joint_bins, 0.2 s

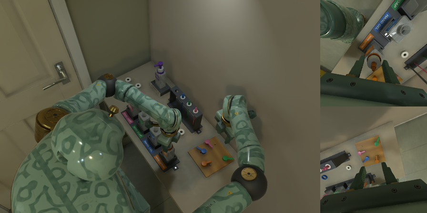R joints 99 9 -107 62 -106 93 -142, 557 -58 1052, 1 0 -100, -25 -97 -1, 43. L joints 69 29 -84 108 103 -111 -136, 394 91 961, 0 0 -100, 93 36 0, 48. Torso joints 415. Base. Camera 20 -302 2025, 37 44 -82, 76 -65 -1

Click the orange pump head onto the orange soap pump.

128 128 128 128 128 128 128 99 134 129 128 131 136 125 137 110 128 128 128 128
